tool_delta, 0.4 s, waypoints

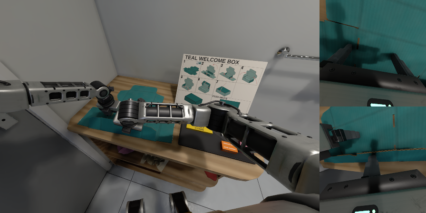R -143 433 288, -24 91 35, 95 30 -12, 0. L -247 476 391, 3 99 14, 98 0 -20, 110. Base. Head -8 46. Camera 492, 0 72 70, 100 0 0

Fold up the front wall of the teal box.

R474492468499509494501 L496499507500499501500 B500500500 E499499
